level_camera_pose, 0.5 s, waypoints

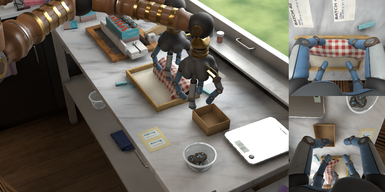R 152 831 1073, -1 100 0, -94 -1 33, 68, tips 0 -44 179, 44 0 179, 0 43 179, -44 0 179. L 89 884 1340, 0 100 0, 94 0 -33, 104, tips 0 62 179, 62 0 179, 0 -62 179, -62 0 178. Base. Camera 965, -2 61 80, 100 4 0
R538708518499600500406499533068t500500500i500500500m500500500r500500500 L522721585500600500594500467104t500500500i500500500m500500500r500500500 B500500500

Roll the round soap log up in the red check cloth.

R538708518499600500406499533067t500500499 L523727585500600500594500467105
